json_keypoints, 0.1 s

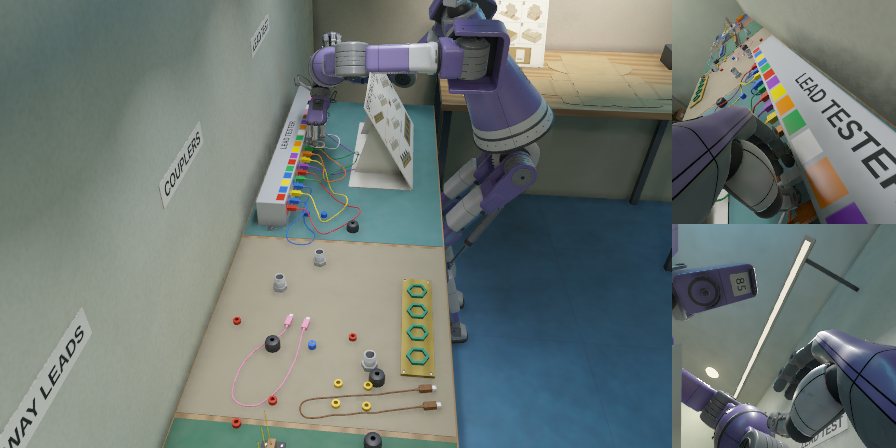R 461 -169 264, -14 99 3, -3 -4 100, 22, tips 15 28 124, 24 66 125, 6 65 125, -10 40 66. L 507 68 52, 0 1 -100, 0 -100 -1, 22, tips 16 -28 124, 24 -66 125, 6 -65 125, -10 -40 66. Base. Camera 265 1704 966, 8 -79 -60, -99 -10 -1
{"right": {"points": [477.9, -287.3, 259.6, 461.4, -167.8, 242.4, 460.0, -169.5, 284.8], "thumb": [15.1, 28.2, 124.0], "index": [23.6, 65.8, 125.0], "middle": [6.3, 65.5, 125.1], "ring": [-9.9, 40.1, 66.0]}, "left": {"points": [506.6, 67.5, 172.0, 506.8, 47.3, 51.8, 506.7, 89.4, 52.2], "thumb": [15.6, -28.5, 124.1], "index": [23.8, -66.3, 124.9], "middle": [6.3, -64.9, 124.7], "ring": [-9.9, -40.4, 65.7]}, "base": [0.0, 0.0, 0.000]}

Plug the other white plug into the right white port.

{"right": {"points": [478.0, -287.4, 259.6, 461.5, -167.8, 242.2, 460.1, -169.5, 285.0], "thumb": [15.2, 27.9, 124.0], "index": [23.6, 66.0, 125.1], "middle": [6.3, 66.0, 125.0], "ring": [-9.9, 39.9, 66.6]}, "left": {"points": [504.4, 68.2, 171.0, 504.4, 48.2, 50.8, 504.5, 89.8, 51.1], "thumb": [15.5, -28.3, 124.0], "index": [24.5, -66.2, 125.0], "middle": [6.0, -64.8, 125.1], "ring": [-9.9, -40.2, 66.2]}, "base": [0.1, 0.0, 0.000]}
